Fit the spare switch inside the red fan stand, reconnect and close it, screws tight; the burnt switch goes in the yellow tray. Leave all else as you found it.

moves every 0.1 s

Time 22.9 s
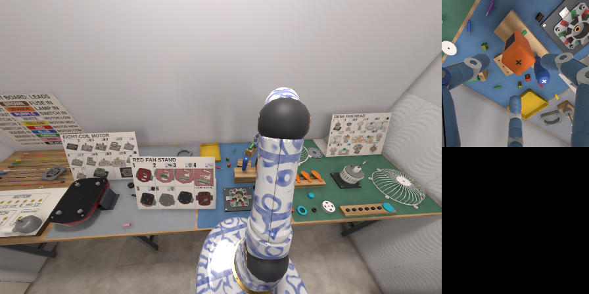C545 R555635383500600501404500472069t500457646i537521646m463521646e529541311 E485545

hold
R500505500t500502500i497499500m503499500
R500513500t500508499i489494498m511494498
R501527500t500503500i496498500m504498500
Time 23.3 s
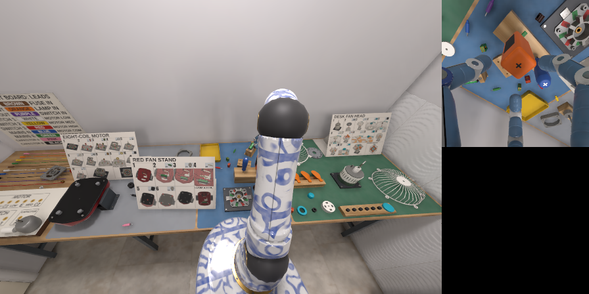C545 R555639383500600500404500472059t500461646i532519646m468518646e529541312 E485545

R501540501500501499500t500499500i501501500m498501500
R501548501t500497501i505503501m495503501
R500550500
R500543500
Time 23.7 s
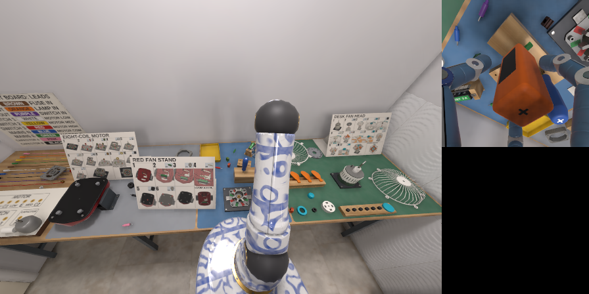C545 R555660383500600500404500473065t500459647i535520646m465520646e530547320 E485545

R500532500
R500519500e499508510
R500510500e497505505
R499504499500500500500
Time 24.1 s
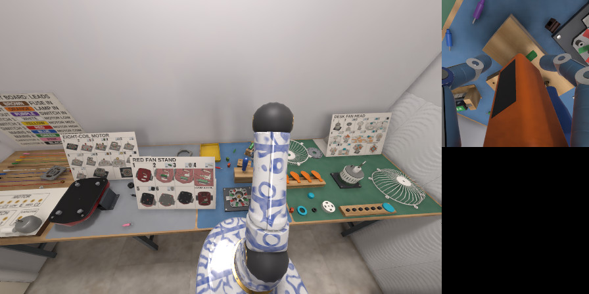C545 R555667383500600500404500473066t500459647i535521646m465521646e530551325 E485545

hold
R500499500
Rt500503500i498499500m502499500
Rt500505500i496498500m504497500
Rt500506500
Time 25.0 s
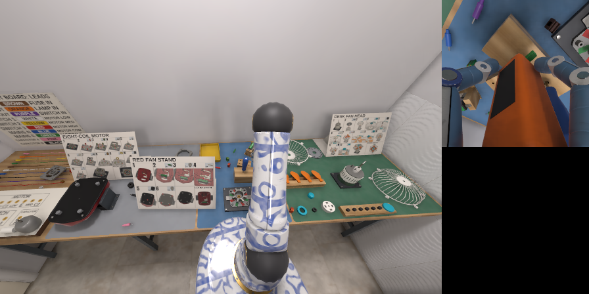C545 R555667383500600500404500473049t500470647i529517646m471517647e530551325 E485545

Rt500506500i496498500m501500500
Rt500506500i496498500m500501500
Rt500506500i501500500m499501500
Rt500502499i499499499m502499499
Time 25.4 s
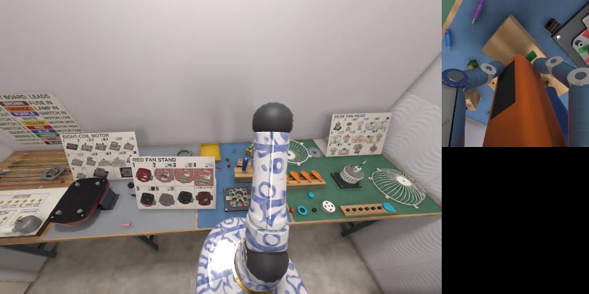C545 R555667383500600500404500473045t500476647i529517647m470517647e530551325 E485545

Rt500507496i489493496m512493496
Rt500514493i479488491m522487491
Rt500518491i474485488m526485488
Rt500517492i474487488m524488489
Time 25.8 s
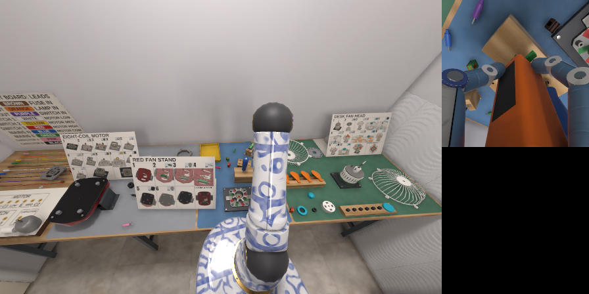C545 R555667383500600500404500473039t500478645i527514646m474513645e530551325 E485545

hold
Rt500516493m523490490
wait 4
R501498500
hold
Ri473488488m524491490
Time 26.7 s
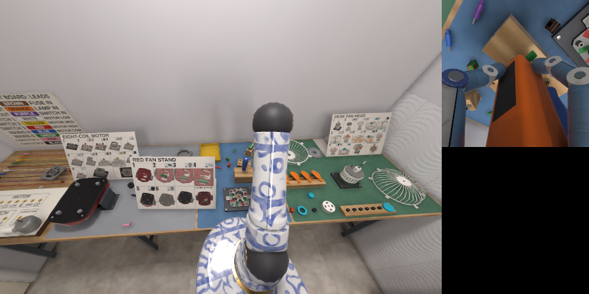C545 R555667383500600500404500473038t500478645i527514646m474514646e530551325 E485545

hold
hold
R500496500
R500492500
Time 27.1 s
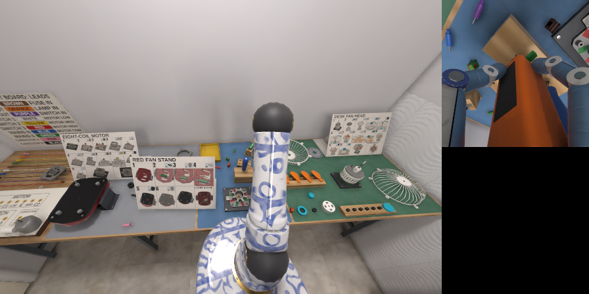C545 R555666383500600500404500473038t500479645i527515646m474515646e530551325 E485545

R500483499
R500474499i474489488m524490489
R500463500
R500455499
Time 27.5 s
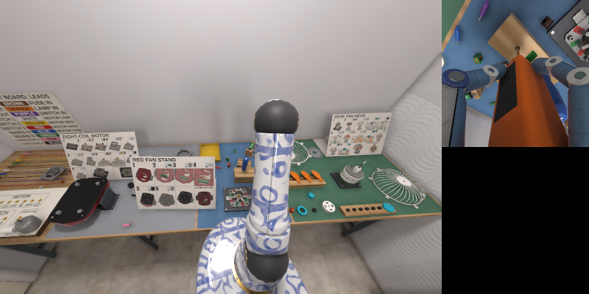C545 R555654383500600500404500473038t500479645i527515646m474515646e530547320 E485545

R500449499
R500447499
R500446500
R500447500
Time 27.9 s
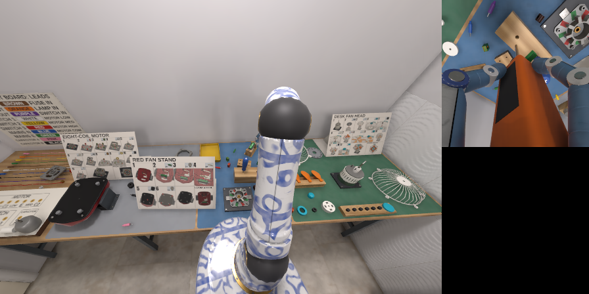C545 R555631383501600500404501473038t500479645i527515646m474515646e529541310 E485545

R500449500t500514494i473490488m525490489
R500454499
R500465499
R500478500
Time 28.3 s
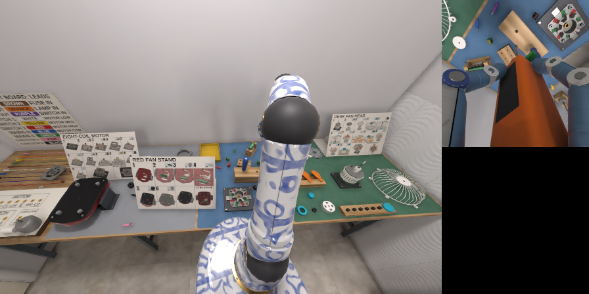C545 R555615383501600500404501473038t500479645i527516646m474515646e530538306 E485545

R500489500
hold
hold
Rt501513494i472490487m525491488
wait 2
R500499500
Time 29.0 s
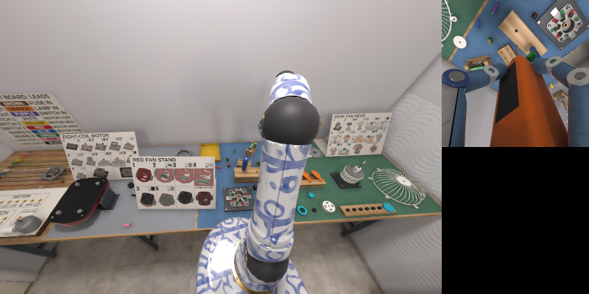C545 R555613383500600500404500473038t500479645i527516646m474515646e530538305 E485545

R500500500
Rt501512495
hold
hold
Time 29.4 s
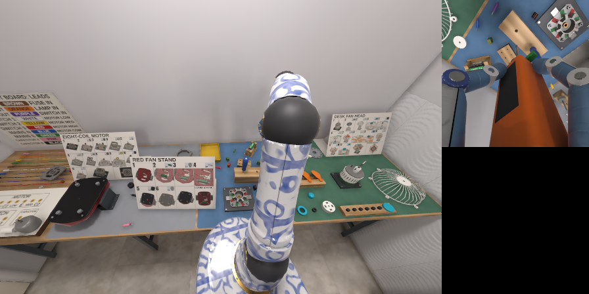C545 R555613383500600500404500473039t500479645i527516646m474515646e530538305 E485545

B501502500
B504508500
B509517500
B514526500
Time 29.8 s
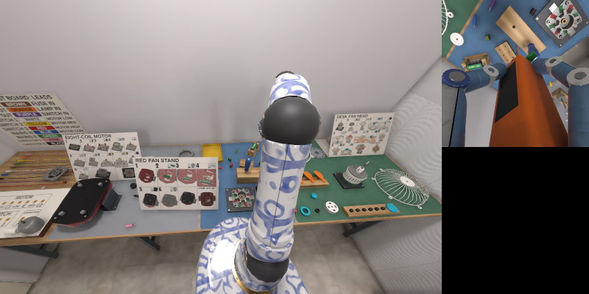C545 R555613383500600500404500473039t500479645i527516646m474515646e531538305 E485545

B517534500
B521542500
B524549500
Rt501511495m526492489 B527554501
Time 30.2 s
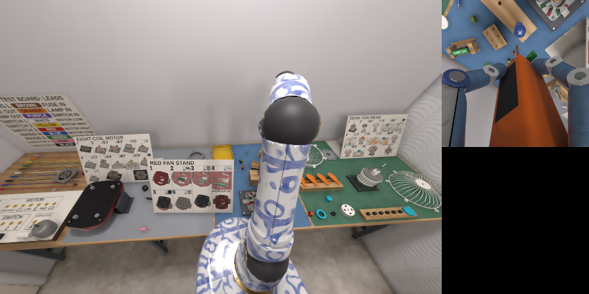C545 R555613383500600500404500473039t500479645i527516646m474515646e530538305 E485545

R499499500 B529558501
B531560500
B531560500
B531560500
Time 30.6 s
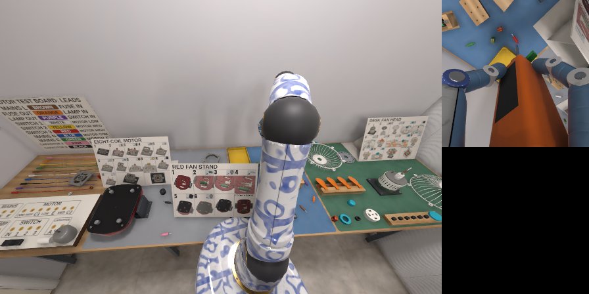C545 R555613383500600500404500473039t500479645i527516646m474515646e533538305 E485545

B529558500
B528556500
B525551501
Rt501510495i471491486m526492488 B522544501
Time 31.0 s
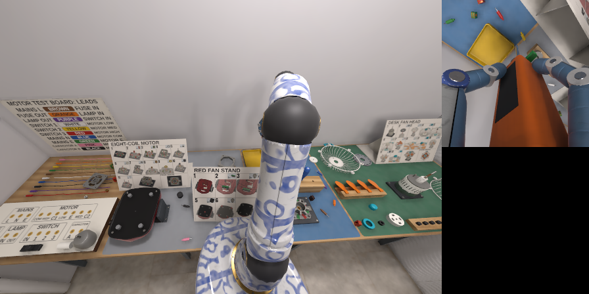C545 R555613383501600500404500473039t500479645i527516646m474515646e530538305 E485545

B519537500
B515529500
Rt501510496 B510520500
Rt501510496 B505511500
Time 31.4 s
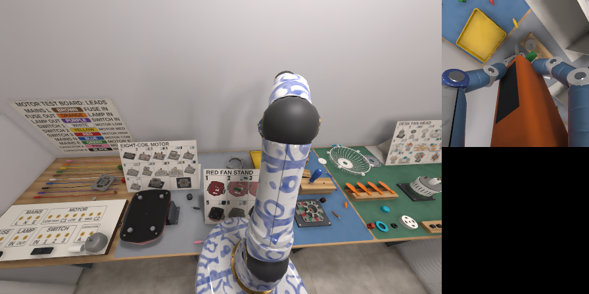C545 R555613383501600500404501473039t500479645i527516646m474515646e531538305 E485545

Rt501510496
Rt501510496
Rt501510496
Rt501509496
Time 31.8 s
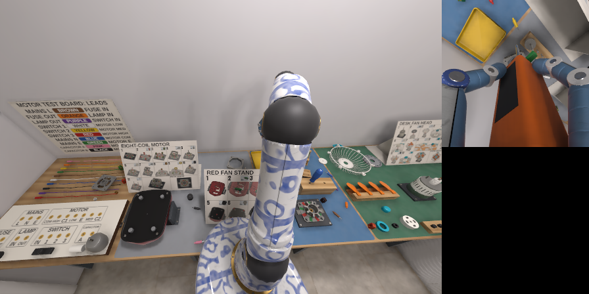C545 R555613383500600500404500473039t500479645i527516646m474515646e530538305 E485545

Rt501509496
Rt501509496
Rt501509496
Rt501509496
Rt501509496
Rt501509496
R497497498t501509497
R492493494500501500500t501509497
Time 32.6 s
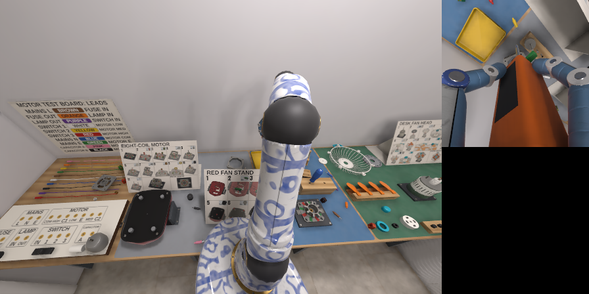C545 R555613383500600500404500473039t500479645i527516646m474515646e530538305 E485545

R482487487500502500500t501509497i470491486
R471480479500503500500t501509496
R464474474500504500500t501509496
R461472472499505500500t501509496m527493488
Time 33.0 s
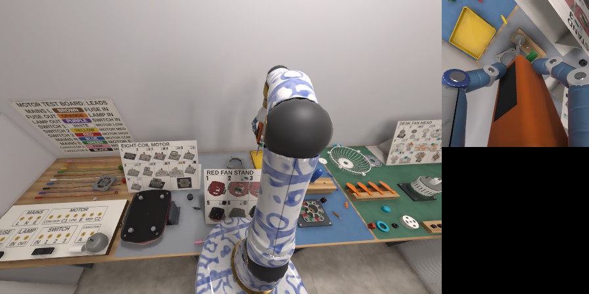C545 R546607376501600501403501476039t500479646i527516646m474515646e527534294 E485545

R459475471499505501500t501508496
R458480470499504501500t501508496
R456486469499504501500t501508497
R455493469499505501500t501508497
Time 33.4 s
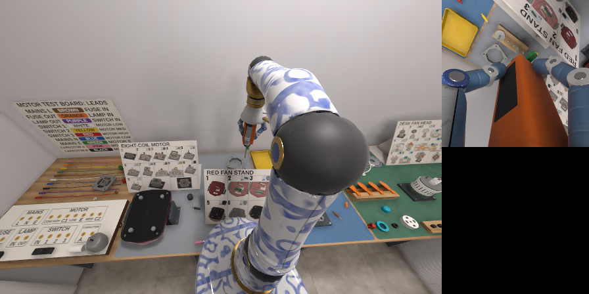C545 R526597362501600500401501484039t500479646i527516646m474515646e527530280 E485545

R454498468499505501500t501508497
R453499467499505500500t501508497
R453499468499505500500t501508497
R453499468499504501500t501508497
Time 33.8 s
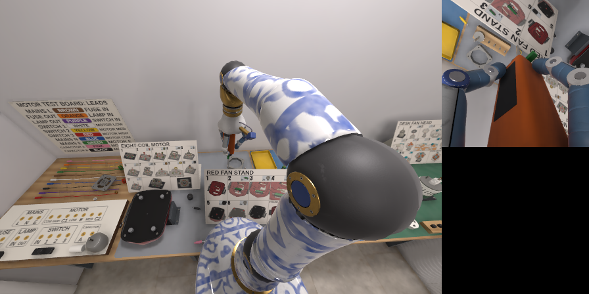C545 R506596348501600501400501492039t500479646i527516646m474515646e529530269 E485545

R454503468499504501500t501508497
R455508468499505501500t501508496
R457515470499505501500t501508496
R458521472499505501500t501508496
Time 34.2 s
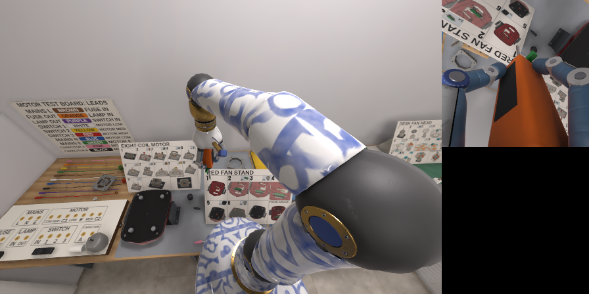C545 R486600335501600500400501499039t500479646i527516646m474515646e529530265 E485545

R459525472499504501500t501508497
R459527472500504501500t501508497i470492485
R460527472500505501500t501508497
R460528472499505501500t501508497
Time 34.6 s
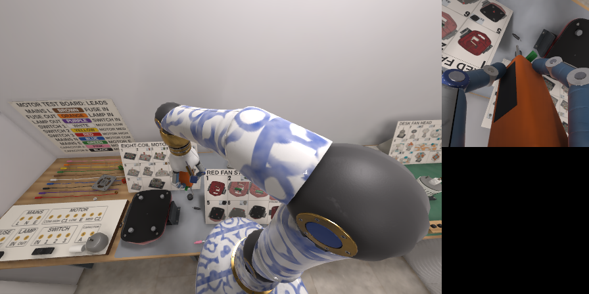C545 R469612322501600500400501506039t500479646i527516646m474515646e526530268 E485545

R459528473499504501500t501508497
R459528473500504501500t501508497i470492486
R459528472500505501500t501508497
R459527472499505501500t501508497
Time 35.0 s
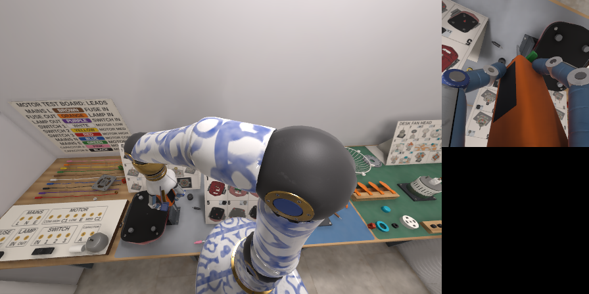C545 R452625310501600500401501512039t500479646i527516646m474515646e518531275 E485545

R460527473499505502500t501508497
R461526474500504502500t501508497
R468521477500503501500t501508497
R477514484500503501500t501508497
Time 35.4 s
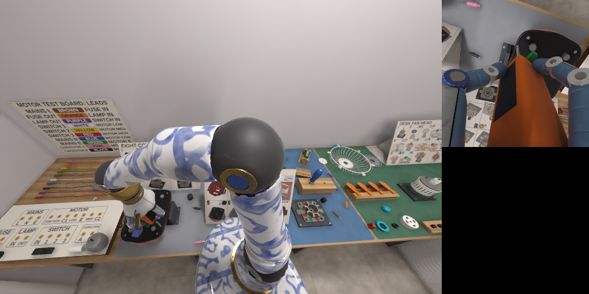C545 R436636299501600500402501519039t500479646i527516646m474515646e506534283 E485545

R487508492t501508497
R495503497t501508497
Rt501508497
Rt501508497
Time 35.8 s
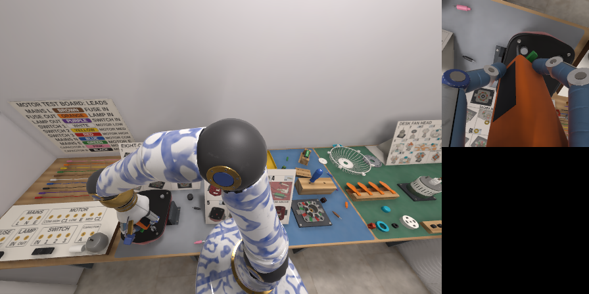C545 R432638297501600500402500520039t500479646i527516646m474515646e503535285 E485545

Rt501508497
R500500499t501508497
R500503499500500501500t501508497
R501506498t501508497
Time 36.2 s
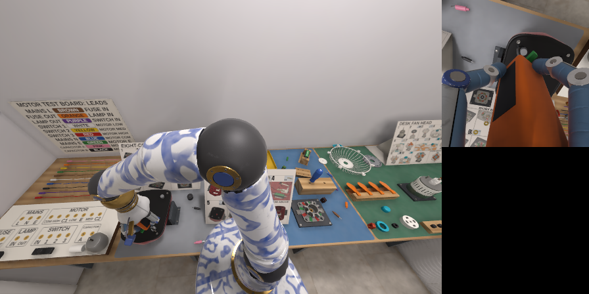C545 R432639297500600500402500520039t500479646i527516646m474515646e503535285 E485545

R502510498500500501500t501508496
R501511498t501508496
R501509499t501508497
R500507500500500501500t501508497
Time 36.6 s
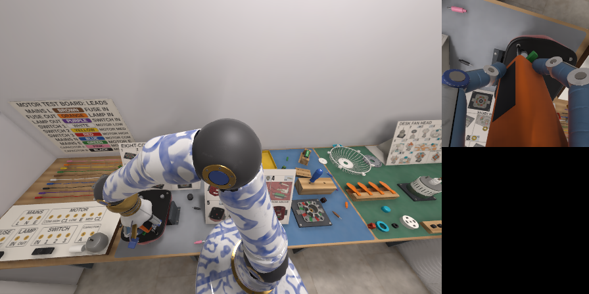C545 R433644296499600500402499520039t500479646i527516646m474515646e501536285 E485545

R501506500t501508497
R501508500t501508497
R500510500t501508497
R500511500t500515492i476486490m522487490
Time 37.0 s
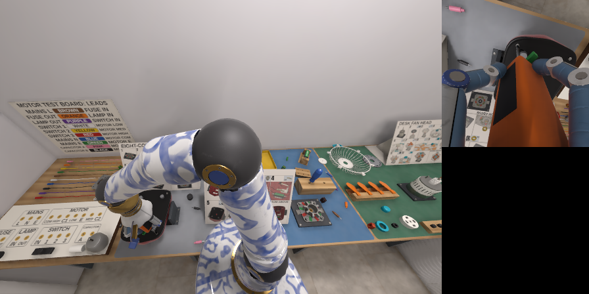C545 R432644296497600500402497520038t500479645i527516645m474515645e501536286 E485545

hold
R500512500i476486490
hold
hold
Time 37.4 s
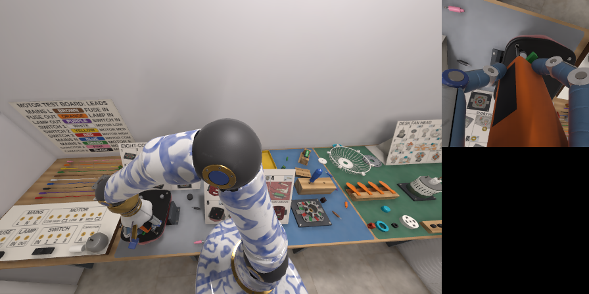C545 R432644296497600500402497520037t500479645i527515645m474513645e500536286 E485545

hold
R500512501
R501512501
R501511501
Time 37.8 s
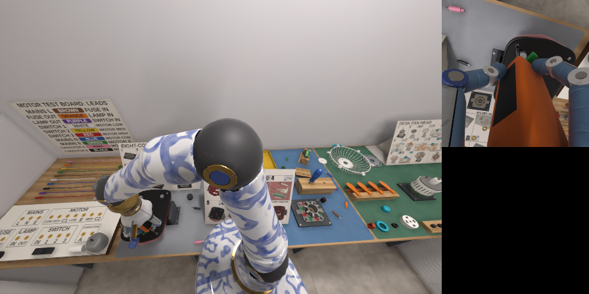C545 R432644296497600500402497520037t500479645i527515645m474513645e501536286 E485545

hold
hold
R500511500
hold
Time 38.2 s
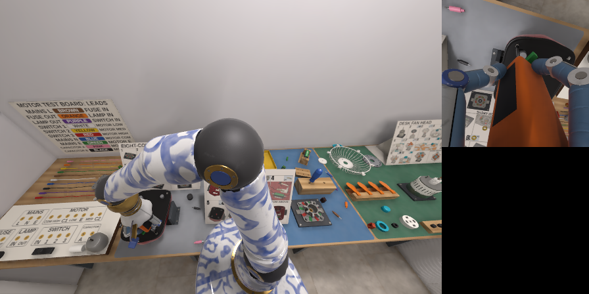C545 R432643296497600500402497520037t500479645i527515645m474513645e501536285 E485545

hold
hold
R500511501
R500510501
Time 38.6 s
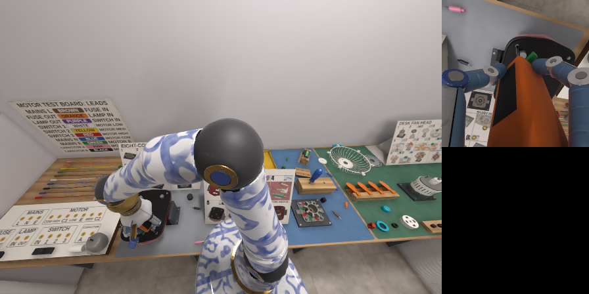C545 R432643296497600500402497520037t500479645i527515645m474512645e501536285 E485545

hold
hold
R501510500
hold
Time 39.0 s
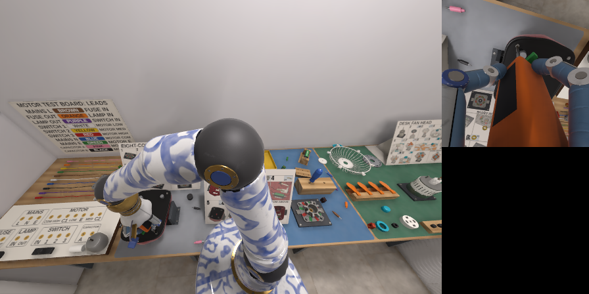C545 R432643296497600500402497520037t500480644i527515645m474512645e501536285 E485545

hold
hold
hold
hold
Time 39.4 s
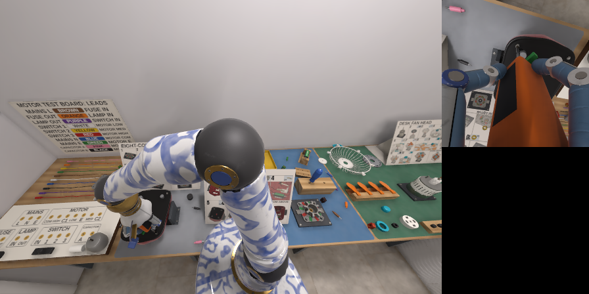C545 R432643296497600500402497520037t500480644i527515645m474512645e501535285 E485545

R500509501
hold
hold
R501509500
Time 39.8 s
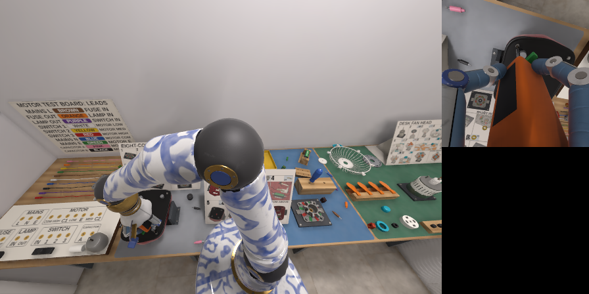C545 R432643296497600500402497520037t500480645i527515645m474512645e501536285 E485545

R501508500
R501506500
R501503500
R501501501
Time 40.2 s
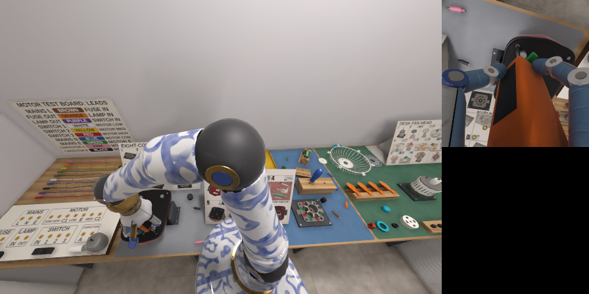C545 R432643296497600500402498520037t500480645i527515645m474512645e502535285 E485545

R501499501
hold
hold
R500499499
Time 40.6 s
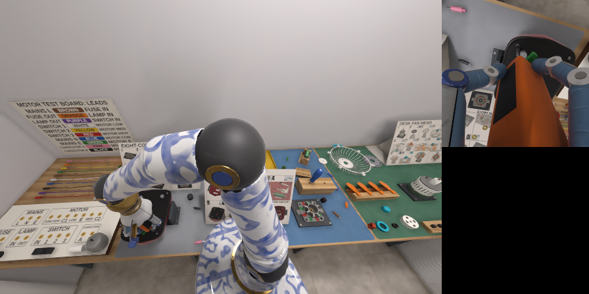C545 R433642296498600500402498520037t500479645i527515645m474512645e502535285 E485545

hold
R501499500
hold
R501499501
R500498501
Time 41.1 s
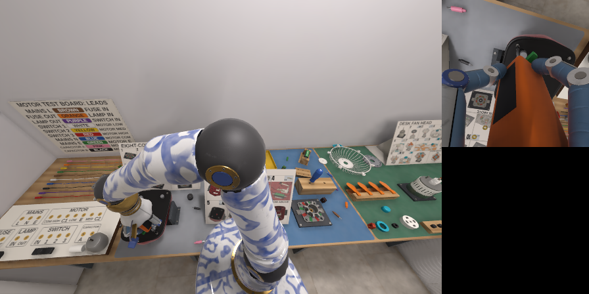C545 R433642296498600500402498520037t500479645i527515645m474512645e502535285 E485545

R500498500
R500499499500500499500
R501499499
hold
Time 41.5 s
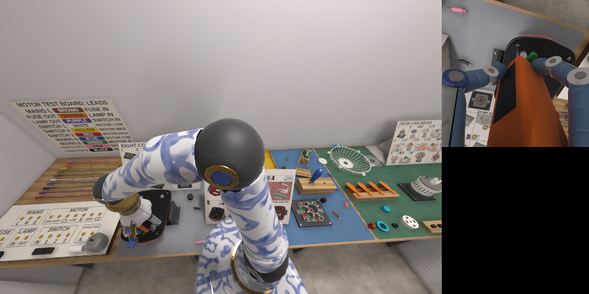C545 R433642296499600500402499520037t500479645i527515645m474512645e502535285 E485545

R501498500
hold
hold
hold
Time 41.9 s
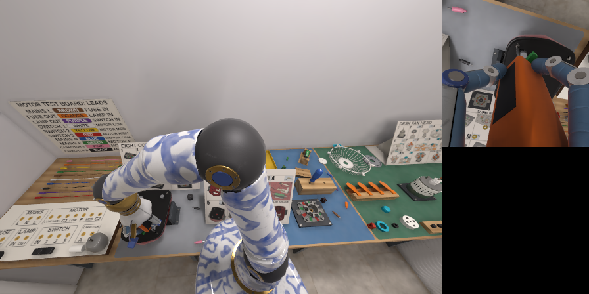C545 R433642296498600500402499520037t500479645i527515645m474512645e502535285 E485545

R500496501
R500494500
R497490500
R491488499
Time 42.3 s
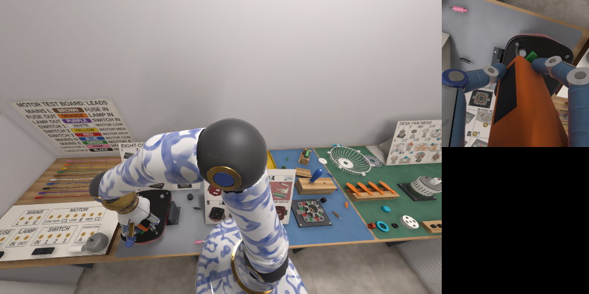C545 R432639296499600500402499520037t500479645i527515646m474512645e503535284 E485545

R478489499
R465492498
R455495497
R451497497
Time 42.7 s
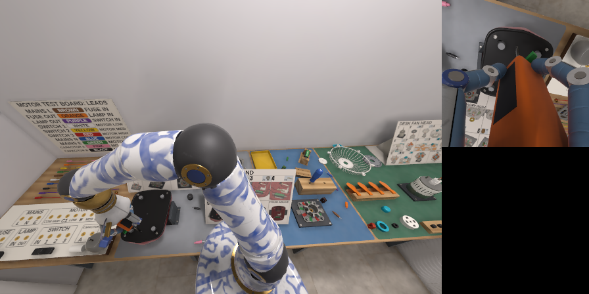C545 R416636295500600500402500520037t500479645i527515646m474512645e493540288 E485545

R452499497
R458500497i475488489m522490490
R471501498
R484501499
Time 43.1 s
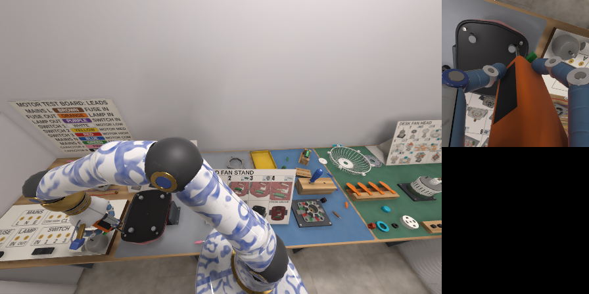C545 R400637294500600500402500520037t500479645i527515646m474511645e479549291 E485545

R494500500
hold
hold
R501499500500500501500
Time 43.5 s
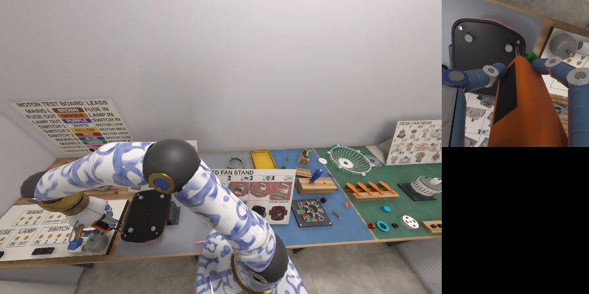C545 R399637294499600500402499520037t500479645i527515646m474511645e478550291 E485545

hold
hold
R500501500
R500505500500500501500
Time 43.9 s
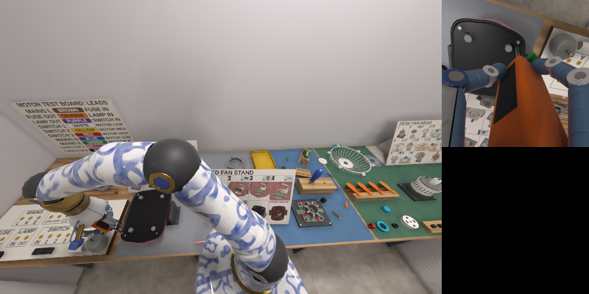C545 R399638294498600500402499520037t500479645i527515646m474511645e478550291 E485545

R500510500499500501500
R500512500499500501500
R500511500
R500509500
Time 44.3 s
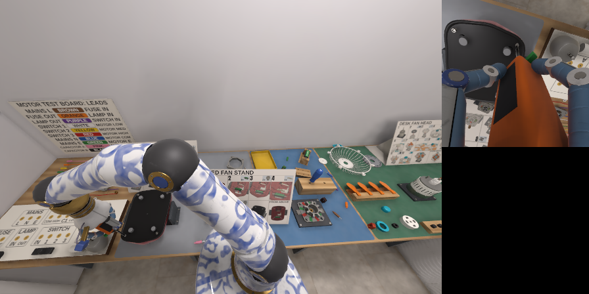C545 R399643294497600499402498520037t500479645i527515646m474511645e477550292 E485545

R500507500
R500506500
R501507500
R500509500
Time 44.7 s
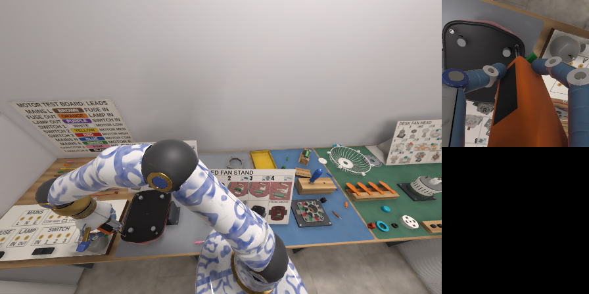C545 R399645294497600499402497520037t500479645i526515645m474511645e476551292 E485545

R500510500
R500511500i477487489
hold
hold
